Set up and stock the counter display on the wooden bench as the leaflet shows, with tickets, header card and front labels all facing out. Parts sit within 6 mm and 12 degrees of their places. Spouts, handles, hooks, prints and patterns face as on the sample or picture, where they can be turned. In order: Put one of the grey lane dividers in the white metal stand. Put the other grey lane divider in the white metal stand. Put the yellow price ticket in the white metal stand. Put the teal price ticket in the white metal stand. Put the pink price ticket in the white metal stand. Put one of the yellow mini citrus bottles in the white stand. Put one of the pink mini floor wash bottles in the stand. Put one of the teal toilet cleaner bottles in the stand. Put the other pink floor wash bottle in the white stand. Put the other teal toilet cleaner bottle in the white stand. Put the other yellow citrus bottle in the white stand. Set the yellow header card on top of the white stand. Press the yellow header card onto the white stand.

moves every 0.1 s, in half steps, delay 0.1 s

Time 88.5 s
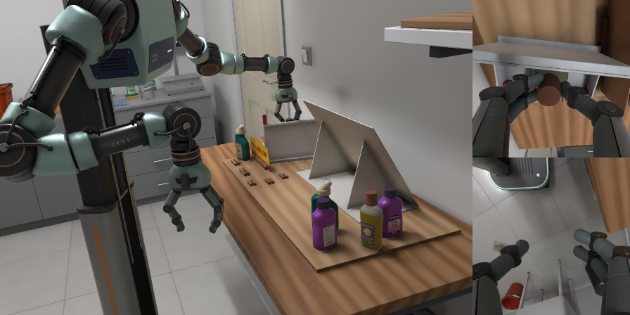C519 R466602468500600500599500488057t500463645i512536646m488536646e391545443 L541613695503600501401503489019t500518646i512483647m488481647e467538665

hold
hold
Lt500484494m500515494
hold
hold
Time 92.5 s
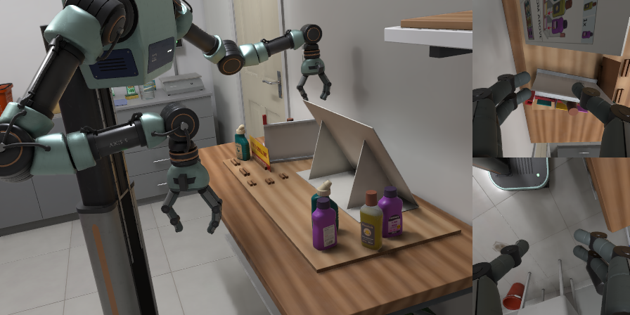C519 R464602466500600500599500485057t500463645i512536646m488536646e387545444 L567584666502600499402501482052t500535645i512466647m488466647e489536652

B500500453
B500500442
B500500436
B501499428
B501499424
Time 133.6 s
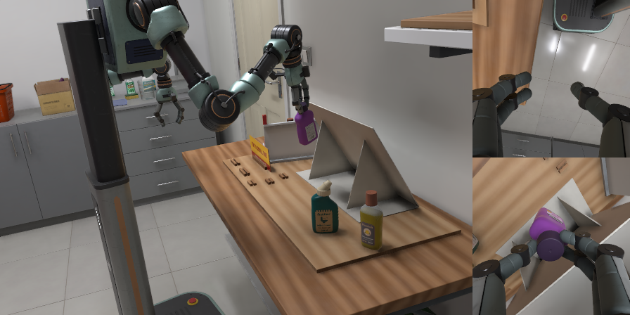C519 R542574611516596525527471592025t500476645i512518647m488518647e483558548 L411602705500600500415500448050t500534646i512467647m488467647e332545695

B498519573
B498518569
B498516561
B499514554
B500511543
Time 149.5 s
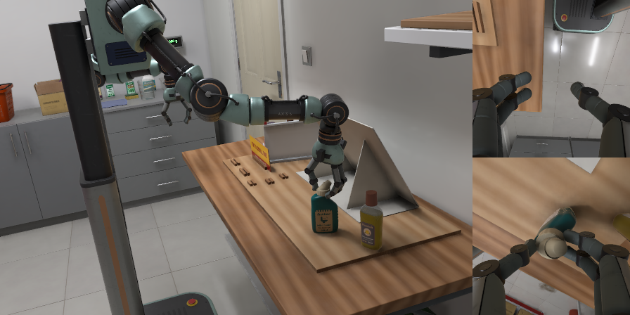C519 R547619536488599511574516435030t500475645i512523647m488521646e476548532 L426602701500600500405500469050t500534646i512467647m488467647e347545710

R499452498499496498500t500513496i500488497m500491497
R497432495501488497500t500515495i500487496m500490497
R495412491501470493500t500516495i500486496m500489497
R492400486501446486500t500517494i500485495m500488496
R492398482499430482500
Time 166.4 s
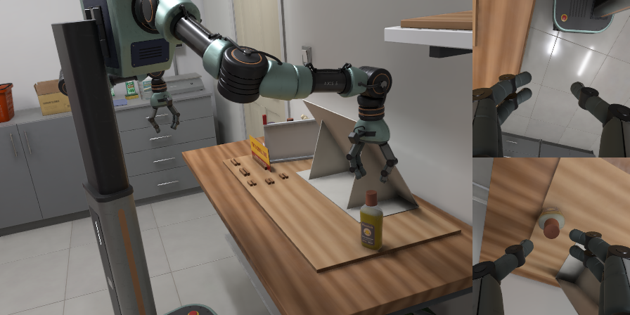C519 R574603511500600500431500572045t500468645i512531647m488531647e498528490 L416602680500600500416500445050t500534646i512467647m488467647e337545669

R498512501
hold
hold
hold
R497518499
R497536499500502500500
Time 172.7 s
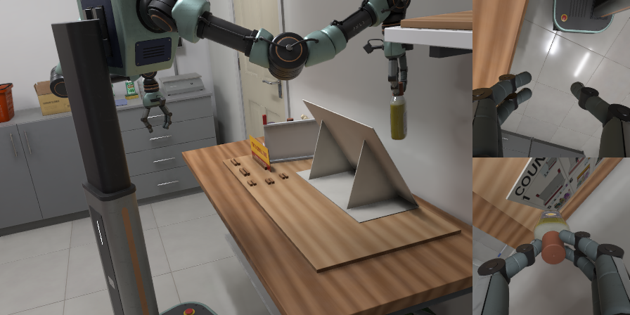C519 R605557567508600502546495589019t500482645i512517646m488518647e529525547 L403602685500600500423500436050t500534646i512467647m488467647e323544664

B504523571
B504524577
B504524578
Rt500517493 B505525580
B504524576
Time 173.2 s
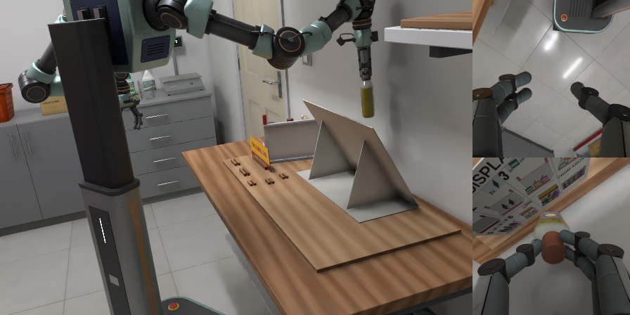C519 R596557632507600504520495598019t500482645i512517646m488518647e529525593 L370602692500600500444500417050t500534646i512467647m488467647e299544649

B504522571
B504520566
B504518557
B503515547
B502512536
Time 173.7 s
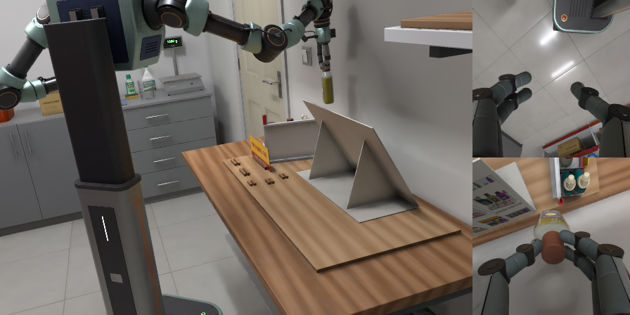C519 R574557687506600505496495600019t500482645i512517646m488518647e520525630 L340602690500600500466500406050t500534646i512467647m488467647e283544632

B501508526
B501504513
hold
hold
hold
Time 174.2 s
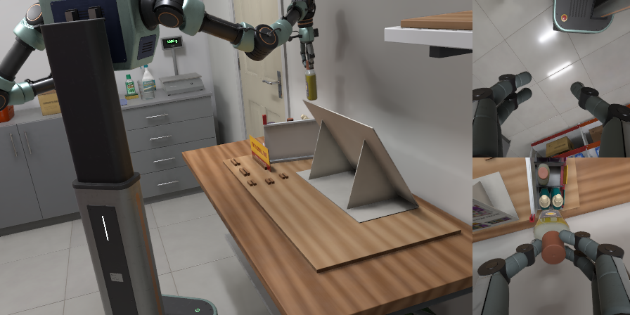C519 R566557700506600505490495599019t500482645i512517646m488518647e517525637 L333602688500600500472500404050t500534646i512467647m488467647e280544628

hold
hold
hold
hold
hold
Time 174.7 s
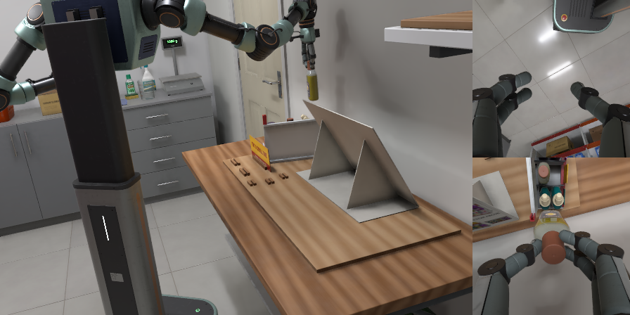C519 R567557700506600506490495599019t500482645i512517646m488518647e517525637 L333602688500600500472500404050t500534646i512467647m488467647e280544628

hold
R482504508500516500500
R463512521500534500500
R443524537501552502500
R431530545501566502500
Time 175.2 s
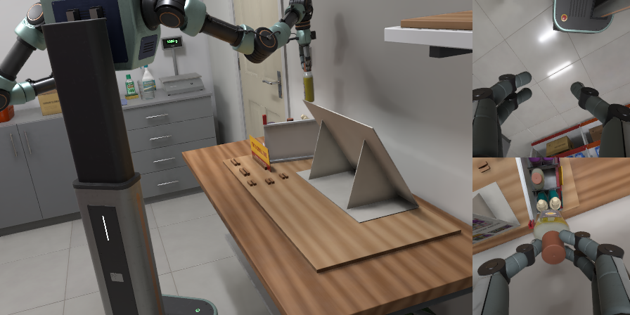C519 R561560704506600504511495599019t500482645i512517646m488518647e513529640 L333602687500600500472500404050t500534646i512467647m488467647e280545628

R430538546499576503500
R436542541499580503500
R449548531501580502500
R458552524501580502500
R466558512502580503500
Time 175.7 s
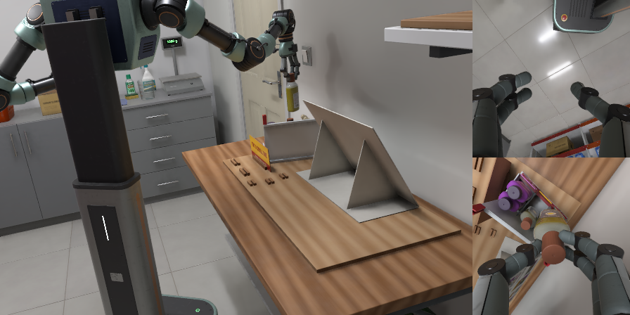C519 R546573714505600499574497568019t500482645i512517646m488518647e503536648 L333602688500600500472500404050t500534646i512467647m488467647e280544628

R471562502504580503500
R480562493503572501500
R487558485503564501500
R493548479503548501500
R496538477501532502500
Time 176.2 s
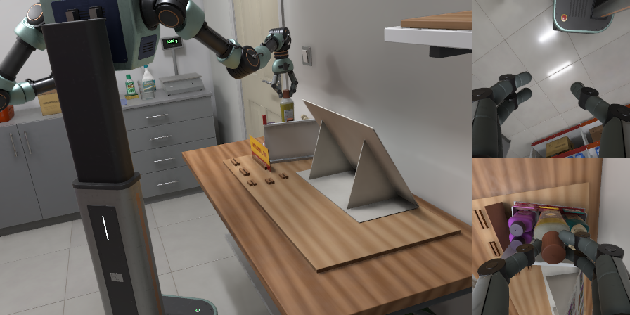C519 R541589713503600498599497514019t500482645i512517646m488518647e499542645 L333602688500600500472500404050t500534646i512467647m488467647e280544628

R498526476500518500500
R499516478
R498508485
hold
hold
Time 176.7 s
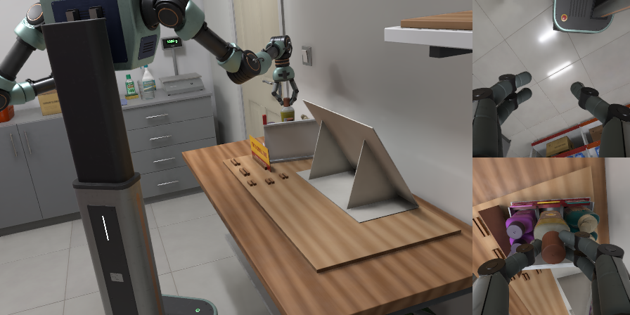C519 R541594709503600498600497506019t500482645i512517646m488518647e499545641 L333602688500600500472500404050t500534646i512467647m488467647e280544628

hold
Rt500516494m500483493
R499498498
R497514495
R498530492
R497542490499498498500
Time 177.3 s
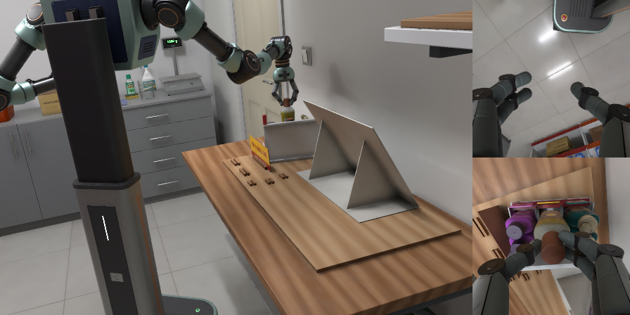C519 R541597708503600498600497506019t500481646i512517646m488518647e499546641 L333602688500600500472500404050t500534646i512467647m488467647e280544628

R497544490
R495548491
R498544492
R498534497
R498526497
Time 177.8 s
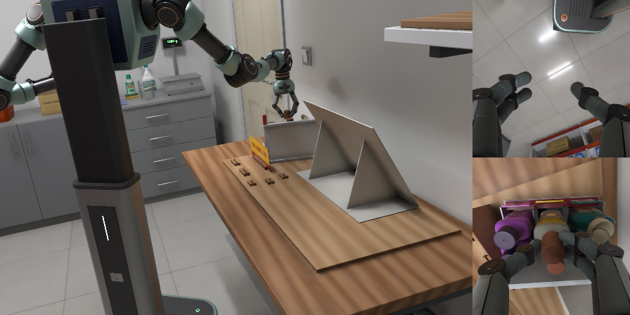C519 R540609707503600497600497507019t500481646i512517646m488518647e496548640 L333602688500600500472500404050t500534646i512467647m488467647e280544628

R499518498
R499512498
hold
hold
hold
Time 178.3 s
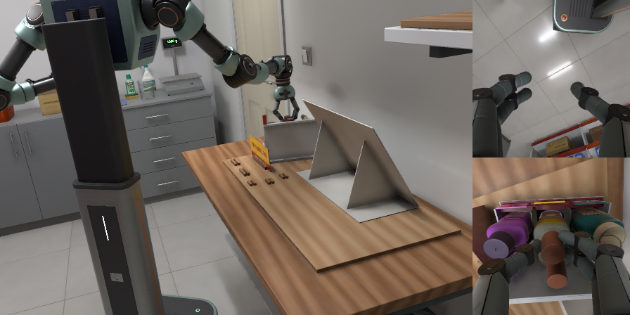C519 R540613707504600498600496507019t500481646i512517646m488518647e496548641 L333602688500600500472500404050t500534646i512467647m488467647e280544628

hold
R499500498t500509497i500494498m500492497
Rt500499500i500499500m500499500
Rt500498500i500501500m500501500
Rt500497500i500503500m500502500
Rt500497500i500504500m500504500
Rt500493500i500508500m500508500
Rt500490500i500511500m500513499
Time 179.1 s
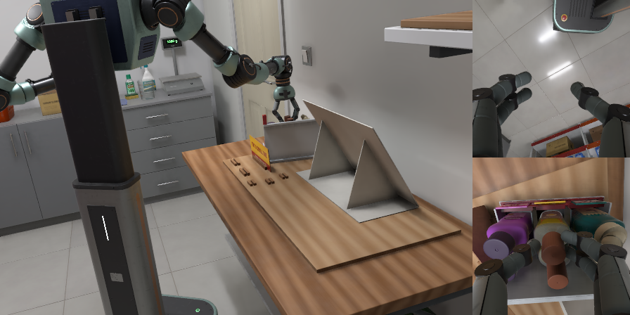C519 R540614707504600498600497507030t500476646i512522646m488523647e496548641 L333602688500600500472500404050t500534646i512467647m488467647e280545628

Rm500512499
Ri500505500m500505499
Rm500500501
R499486498m500498500
R499468498
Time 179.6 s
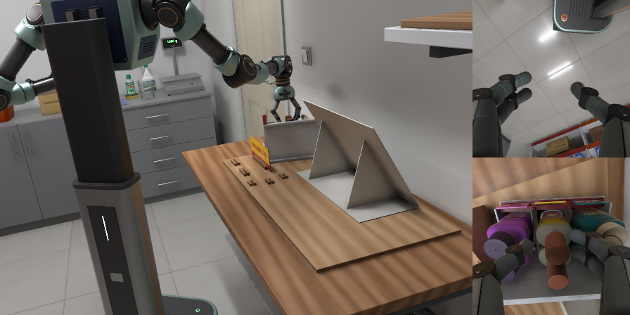C519 R540613707504600498600497507046t500468646i512531646m488532647e496548641 L333602688500600500472500404050t500534646i512467647m488467647e280545628

R501454497
R499450494500498500500
R499456489500486500500
R498468480500470500500
R498478469503454501500
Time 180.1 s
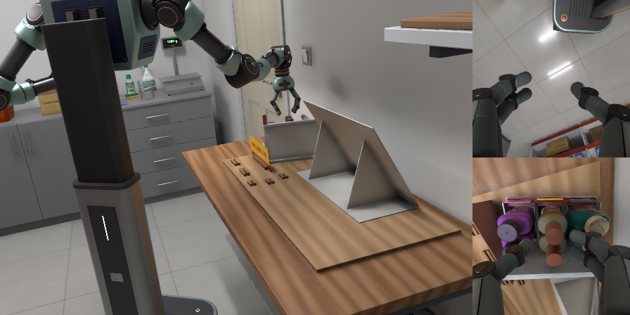C519 R540602705504600498598496517046t500468646i512531646m488531646e499548637 L333602688500600500472500404050t500534646i512467647m488467647e280544628

R499482457503438501500
R499484453504430500500
R497486449504424500500
R496490447503422498500
R491494448503424498500
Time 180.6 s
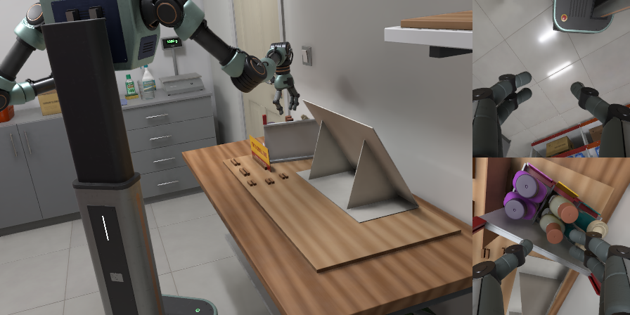C519 R540599693504600505569494572046t500468646i512531646m488531646e505548618 L333602687500600500472500404050t500534646i512467647m488467647e280544628

R486500443503424498500
R482504439506424499500
R476510438506424499500
R470516434506424499500
R465520435506422499500
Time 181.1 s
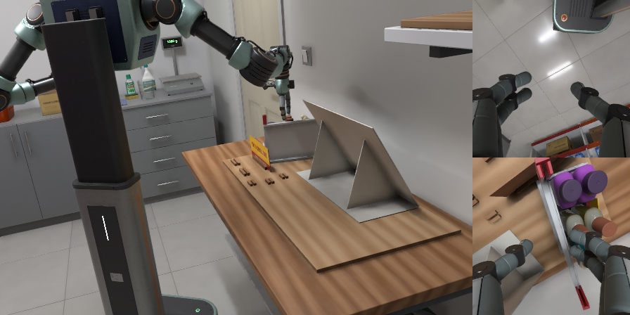C519 R534601678501599511507489599046t500468646i512531646m488531646e513536595 L333602688500600500472500404050t500534646i512467647m488467647e280545628

R462522441508422498500
R463522454507424496500
R463524466506424494500
R463522479507424492500
R465522490508424491500
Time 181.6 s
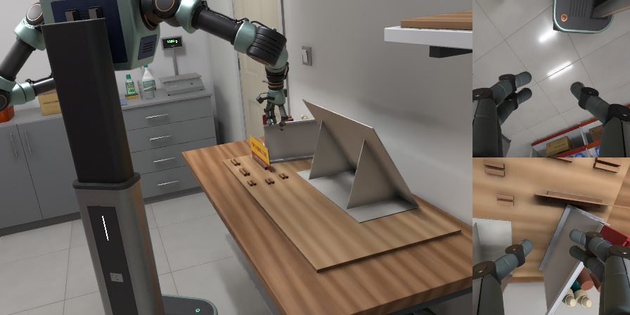C519 R525607667496599516441484579046t500468646i512531646m488531646e518523583 L333602688500600500472500404050t500534646i512467647m488467647e280545628

R464520502508424489500
R466518510507424487500
R467516519507424487500
R467516523506424485500
R468518525506426485500
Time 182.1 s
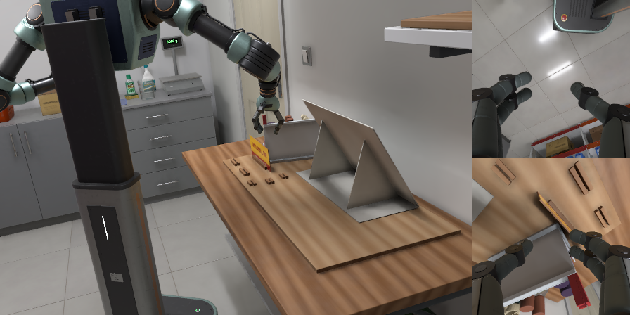C519 R516613670494598519403490522046t500468646i512531646m488531646e509536583 L333602687500600500472500404050t500534646i512467647m488467647e280545628

R472518523506432485500
R474516519505442488500
R479512516504454491500
R485514511503468494500
R493518504501482497500
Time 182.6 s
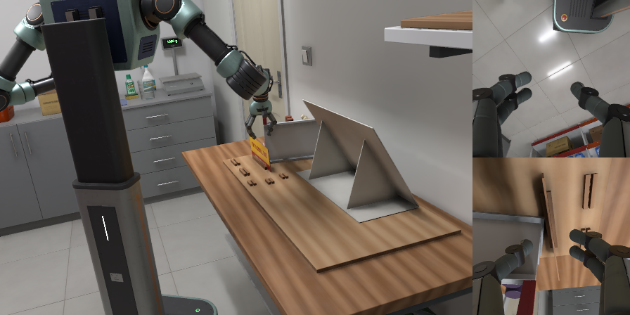C519 R510617676494598520404499474046t500468646i512531646m488531646e500548586 L333602688500600500472500404050t500534646i512467647m488467647e280545628

R497518499
hold
hold
hold
hold
R500518500t500505499i500496500m500496500
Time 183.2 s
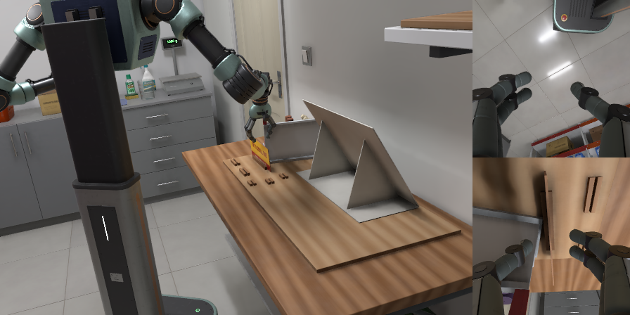C519 R510620676493598520404499471046t500468646i512531646m488531646e498549587 L333602688500600500472500404050t500534646i512467647m488467647e280545628

R503536501501498497500t500513499i500488500m500489500
R503542501t500512500i500488500m500488500
R502536499500498500500t500510500i500489500m500489500
R502528499t500504499i500497499m500497499
R502520499t500503500i500497500m500498500
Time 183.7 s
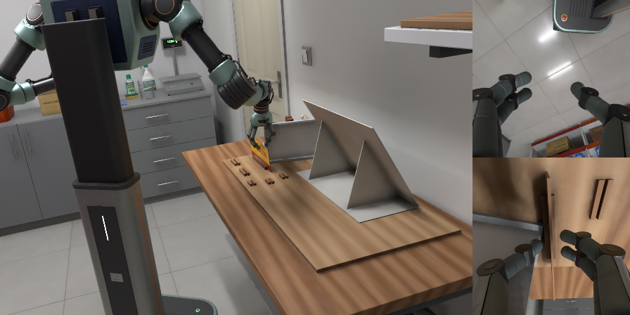C519 R511629676493598520405500470019t500482645i512518646m488518646e493554590 L333602688500600500472500404050t500534646i512467647m488467647e280545628

R499510498t500504499i500497499m500497499
R499502498t500509497i500492498m500493498
Rt500501500i500499500m500500501
Rt500504499i500497500m500497500
Rt500495502i500503501m500501501
hold
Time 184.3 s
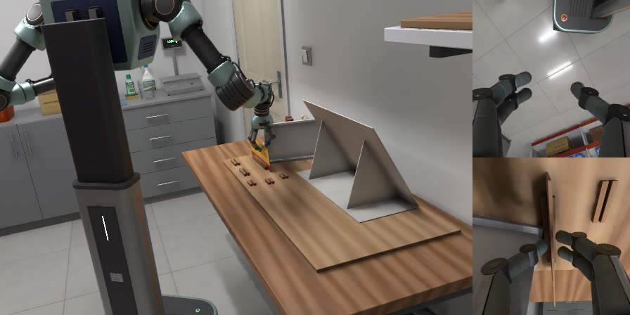C519 R511631676493598520405500470009t500488644i512513646m488515646e492555590 L333602688500600500472500404050t500534646i512467647m488467647e280545628

R502498499
hold
hold
R500498500
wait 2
Rt500505500i500496500m500496500
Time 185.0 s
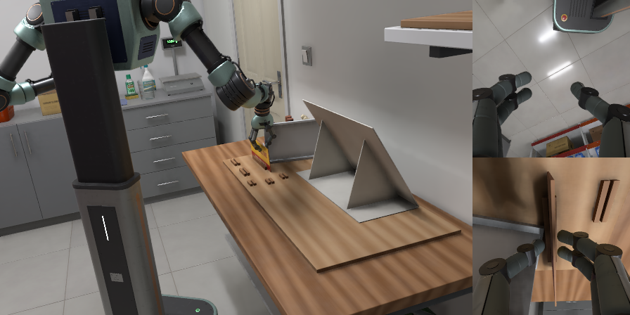C519 R511631676493598520405500470015t500483645i512516646m488515646e492555591 L333602688500600500472500404050t500534646i512467647m488467647e280545628

hold
Rt500505500
Rt500505500i500496500m500496500
Rt500505500i500496500m500496500
Rt500505500i500496500m500496500
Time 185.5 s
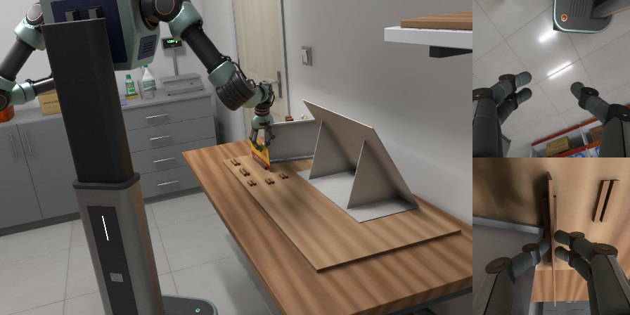C519 R511631676493598520405500470002t500491645i512510646m488510646e492555591 L333602688500600500472500404050t500534646i512467647m488467647e280545628

Rt500504500i500496500m500496500
Rt500501499i500499500m500499500
Rt500504498i500497499m500497499
Rt500508496i500495497m500495497
R499492498t500509496i500494497m500494497
R499478498t500509496
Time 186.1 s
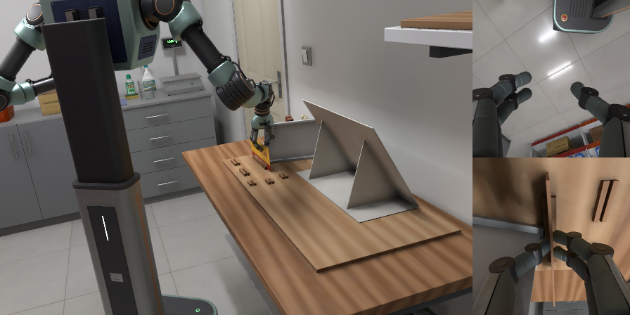C519 R511631676493598520405500470000t500492645i512508646m488508646e492555590 L333602688500600500472500404050t500534646i512467647m488467647e280545628

R497464495502502499500m500494498
R492458486503508501500i500494498
R486456476505518504500
R480456468507526505500
R475444473508534507500
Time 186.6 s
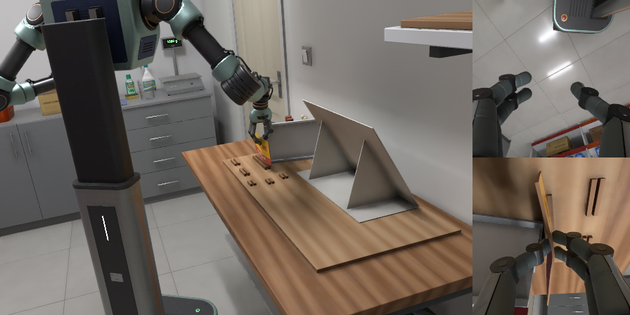C519 R509621673494597523402499478000t500493645i512508646m488508646e500545581 L333602688500600500472500404050t500534646i512467647m488467647e280545628

R476430490507540508500
R478414514506546506500
R484404537503550505500
R489396550503554505500
R496398558503556505500
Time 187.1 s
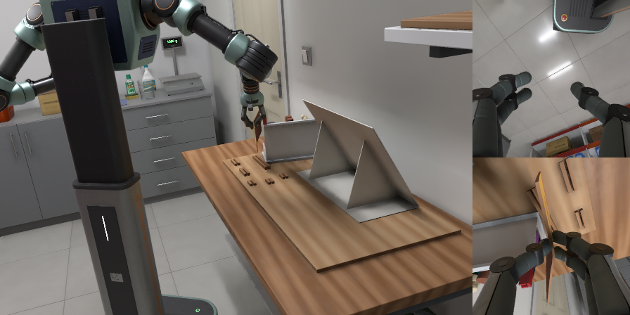C519 R504600675500596529402495518000t500493645i512508646m488508646e512531582 L333602687500600500472500404050t500534646i512467647m488467647e280545628

R505402554502558503500
R517406550500564504500
R533420539500568504500
R550436527500572504500
R565458509497572504500
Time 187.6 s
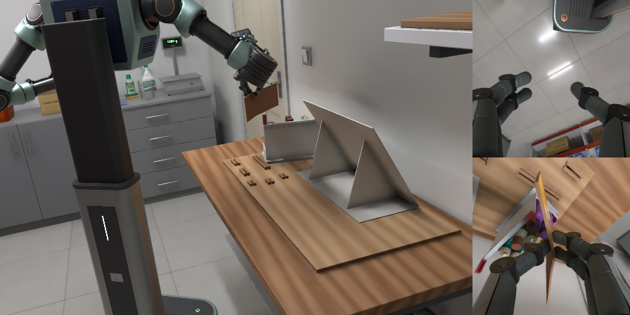C519 R509576688513596526427491568000t500493645i512508646m488508646e511540598 L333602688500600500472500404050t500534646i512467647m488467647e280545628

R579476497497572502500
R581488489496568500500
R575492486496562500500
R558496488497548499500
R541504491499534498500
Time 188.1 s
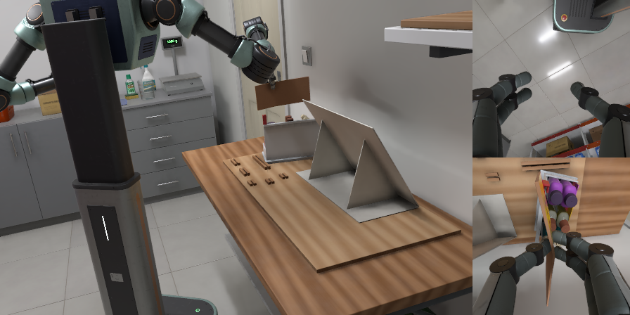C519 R529572687522597511480494598000t500493645i512508646m488508646e514538605 L333602688500600500472500404050t500534646i512467647m488467647e280545628

R524512493499522498500
R509518495
R501516497
hold
hold
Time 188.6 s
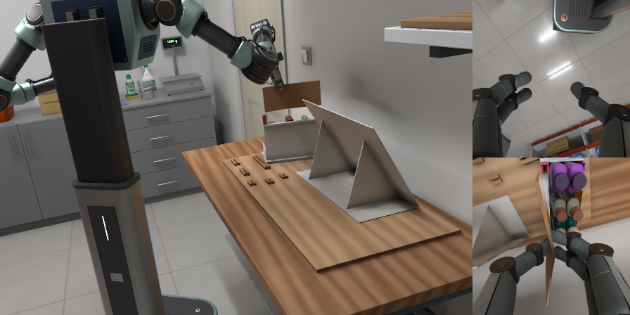C519 R534575686524597507493494600000t500493645i512508646m488508646e512540606 L333602688500600500472500404050t500534646i512467647m488467647e280545628

hold
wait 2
R496498497
Rt500507497m500493497
hold
hold
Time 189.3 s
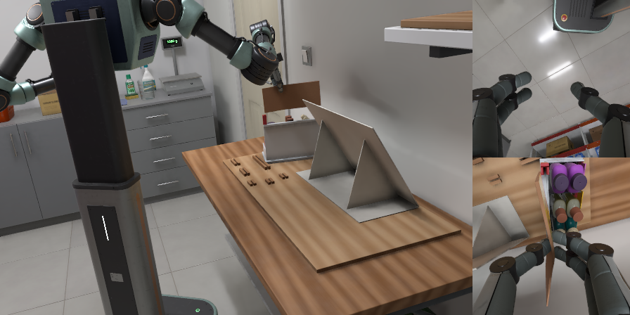C519 R534575686524597507493494600000t500493645i512508646m488508646e512540605 L333602688500600500472500404050t500534646i512467647m488467647e280545628

R498498497500494500500
R498498497500486500500
R498496497500486500500
R498496497499488498500
hold
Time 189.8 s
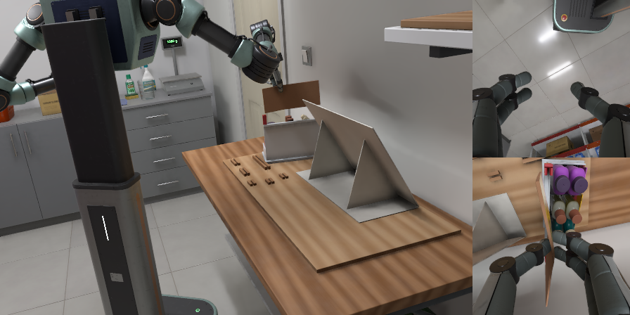C519 R534575686524597509484495599000t500493645i512508646m488508646e514538604 L333602688500600500472500404050t500534646i512467647m488467647e280545628

R499498498500498500500
hold
hold
hold
R498498497498498501500
R498500497
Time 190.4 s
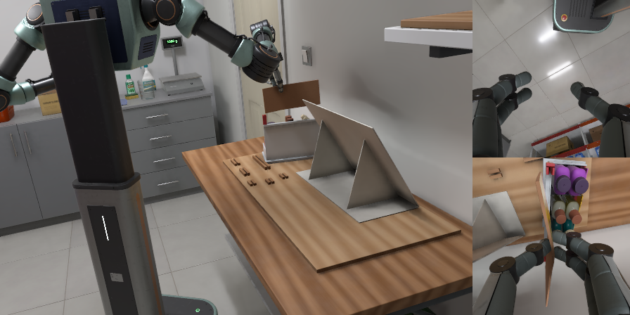C519 R534575686524597509482495598000t500493645i512508646m488508646e514538604 L333602688500600500472500404050t500534646i512467647m488467647e280545628

R496504497
R496506497
R498508497
R498508497
R496508497
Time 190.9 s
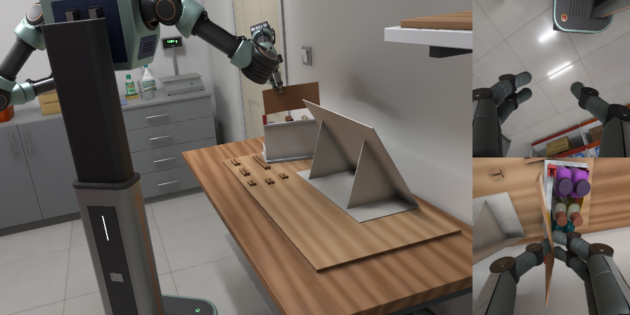C519 R533577686523597508482496598000t500493645i512508646m488508646e513539603 L333602688500600500472500404050t500534646i512467647m488467647e280545628

R493506499
R495506498
R496506497501498502500
R501508497499500503500
R503508498499500503500
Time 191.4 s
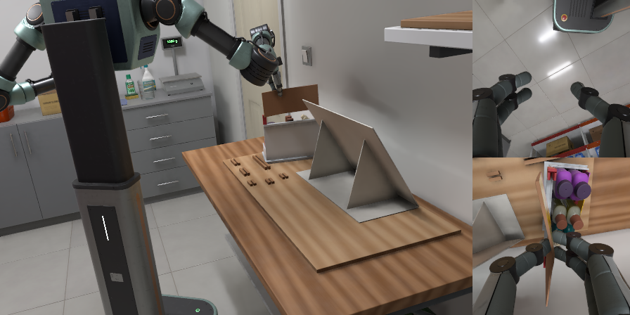C519 R533580686522597508482496598000t500493645i512508646m488508646e512540603 L333602688500600500472500404050t500534646i512467647m488467647e280545628

R503508498500500504500
R503508496
R501508497
R499508498
R499508498
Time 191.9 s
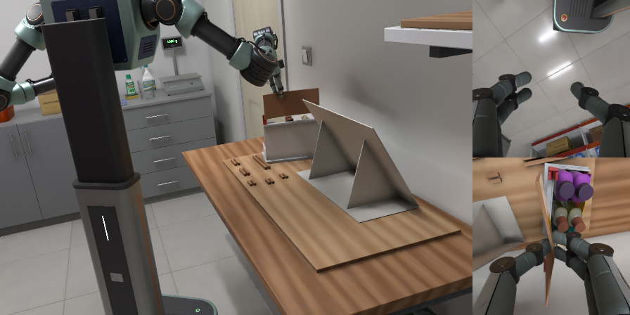C519 R533583686520598508482495598000t500493645i512508646m488508646e511541603 L333602688500600500472500404050t500534646i512467647m488467647e280545628

R499508498
R499506498
R499506498
R499508498
R496508497
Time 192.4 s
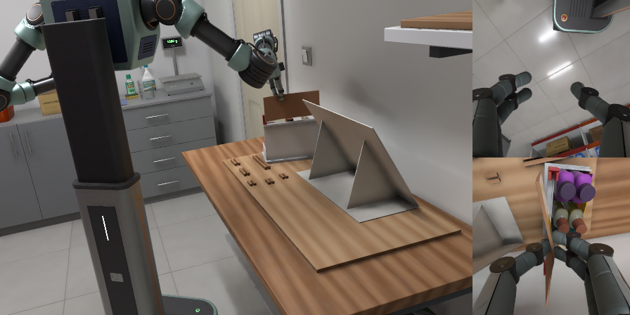C519 R534585686520598508482495598000t500493645i512508646m488508646e510542603 L333602688500600500472500404050t500534646i512467647m488467647e280545628

R496508497
R499506498
R499506498
R499506498
R499504498
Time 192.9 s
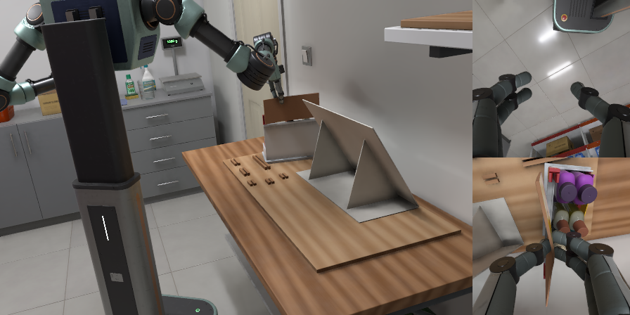C519 R533588686520598509482495598000t500493645i512508646m488508646e509543603 L333602688500600500472500404050t500534646i512467647m488467647e280545628

hold
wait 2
R499498498498500501500
R499500498495500503500
R499502498493500504500
hold
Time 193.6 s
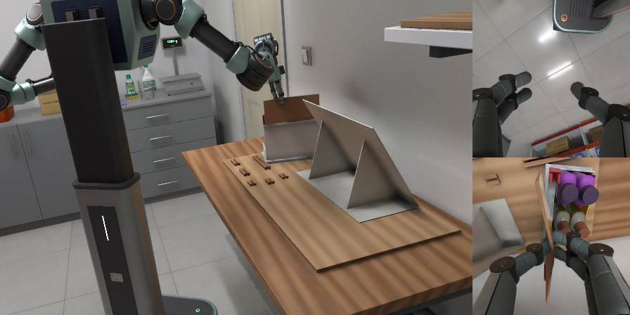C519 R533588686519598506482497598000t500493645i512508646m488508646e508545605 L333602688500600500472500404050t500534646i512467647m488467647e280545628

hold
hold
Rt500505498i500496498m500495498
Rt500502499i500499499m500498499
Rt500499500i500501500m500501500
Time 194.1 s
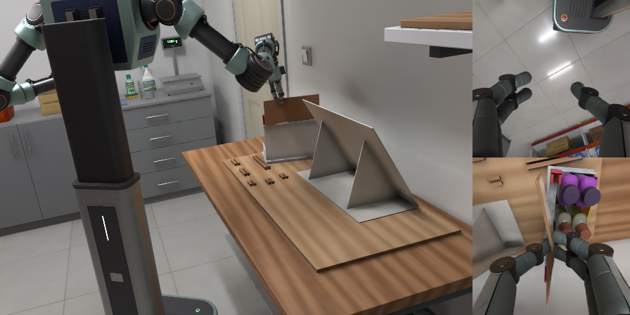C519 R533588686518598505482498598000t500493645i512508646m488508646e508545606 L333602688500600500472500404050t500534646i512467647m488467647e280545628

Rt500498500i500502500m500502500
Rt500497500i500503500m500503500
Rt500496500i500504500m500504500
Rt500487500i500512500m500512500
Rt500482500i500517500m500517500
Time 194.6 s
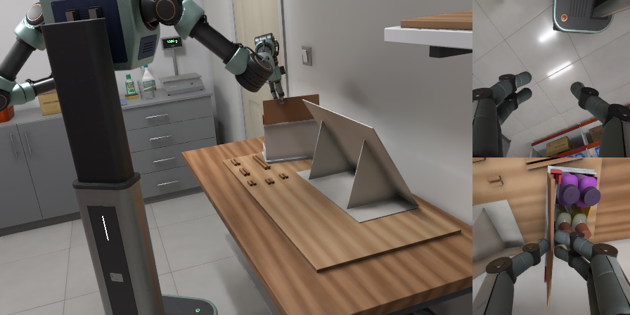C519 R533588686518598505482499598011t500486646i512514646m488514646e508545606 L333602688500600500472500404050t500534646i512467647m488467647e280545628

Ri500513500
hold
Ri500503500
hold
R497494499
R497480499
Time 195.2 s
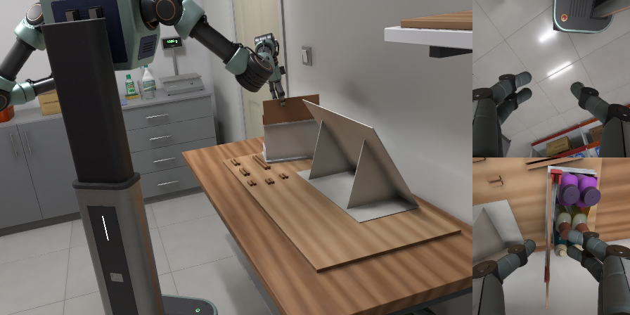C519 R533588686518598505482499598039t500471646i512528646m488528646e508545606 L333602688500600500472500404050t500534646i512467647m488467647e280545628

R499464498
R500452496
R494450494500498500500
R480458484498492501500
R464470472497486499500
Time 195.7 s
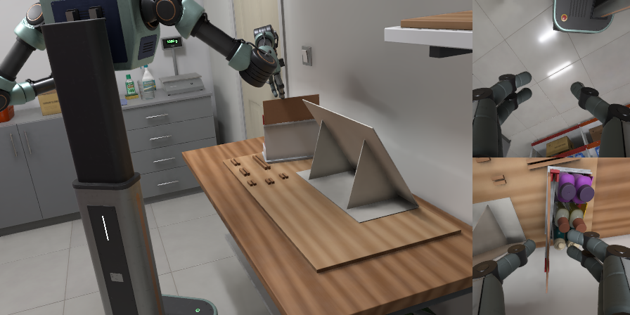C519 R533579685518598505480499598039t500471646i512528646m488528646e513539605 L333602688500600500472500404050t500534646i512467647m488467647e280545628

R441482455497482499500
R422494443497484499500
R416510440498496501500
R420522444501508502500
R435528454502514503500
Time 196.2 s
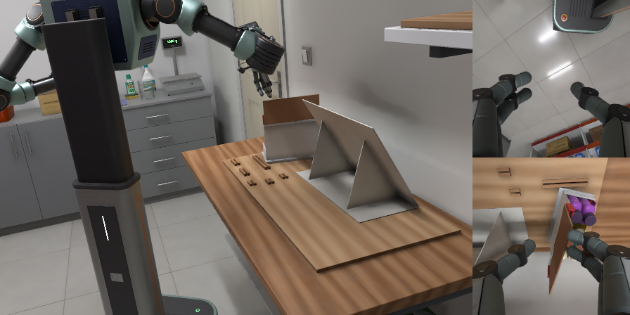C519 R515577673519598505472501596039t500471646i512528646m488528646e517529591 L333602687500600500472500404050t500534646i512467647m488467647e280545628

R449526462502514503500
R465520474503512501500
R477514483503508501500
R488506491501504502500
R495502496
